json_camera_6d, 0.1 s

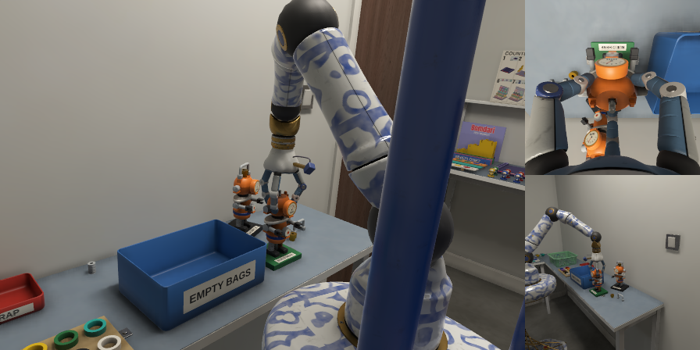R 42 73 997, -6 96 28, -97 2 -26, 55, tips 0 -36 146, 32 19 146, -28 16 146. Base. Camera 1305, 6 -96 -28
{"arm": {"position": [0.042, 0.073, 0.997], "rotation": [0.252, 0.288, -0.924, -0.966, 0.016, -0.258], "gripper": 0.055, "thumb": [0.000, -0.036, 0.146], "index": [0.032, 0.019, 0.146], "middle": [-0.028, 0.016, 0.146]}, "base": [0.000, 0.000, 0.000]}

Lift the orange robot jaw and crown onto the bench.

{"arm": {"position": [0.042, 0.071, 0.996], "rotation": [0.252, 0.288, -0.924, -0.966, 0.016, -0.258], "gripper": 0.040, "thumb": [0.000, -0.026, 0.144], "index": [0.019, 0.011, 0.142], "middle": [-0.015, 0.008, 0.142]}, "base": [0.000, 0.000, 0.000]}
